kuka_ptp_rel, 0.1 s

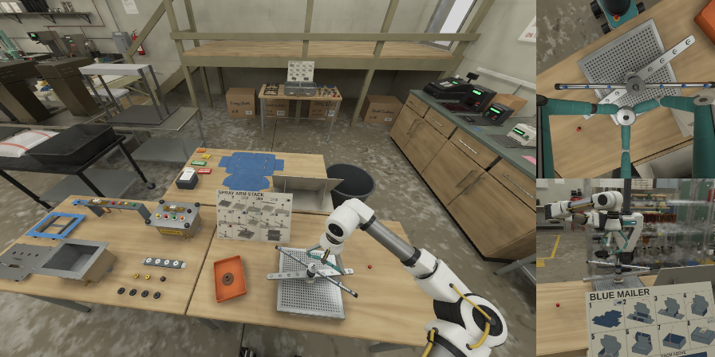R joints 115 49 -89 100 -76 102 -161, 507 -182 214, 1 0 -100, 83 55 0, 26, tips 0 -18 166, 17 10 166, -17 10 167. Torso joints 252. Base. Camera 172 2 981, 72 9 -68, 13 -99 -1

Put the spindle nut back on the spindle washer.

PTP_REL {A1 -0.91, A2 0.15, A3 0.03, A4 1.03, A5 -0.60, A6 -1.14, A7 -0.37}
GRIP(11.1)
